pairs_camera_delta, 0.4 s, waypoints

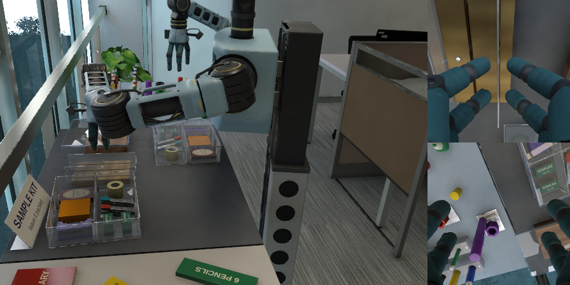R -132 -296 1543, -4 91 42, -22 41 -89, 90, tips 19 -53 131, 19 53 131, -19 53 131, -19 -53 131. L -354 3 1280, -4 91 42, -15 -42 90, 14, tips 19 15 131, 19 -16 131, -19 -15 131, -19 15 131. Base. Camera 1451, 4 -91 -42

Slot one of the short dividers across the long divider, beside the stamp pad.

R: position x=+0 y=+0 z=+0 thumb thumb_x=+0 thumb_y=+0 thumb_z=+0 middle middle_x=+0 middle_y=+0 middle_z=+0 ring ring_x=+0 ring_y=-1 ring_z=+0 | L: position x=-2 y=+32 z=+14 rotation rx=+0.4 ry=-0.2 rz=+0.0 grip=-1 thumb thumb_x=+0 thumb_y=+0 thumb_z=+0 index index_x=+0 index_y=-1 index_z=+1 middle middle_x=+0 middle_y=-1 middle_z=+0 ring ring_x=+0 ring_y=+0 ring_z=+0 | base forward=+0 left=+0 turn_left=+0.0
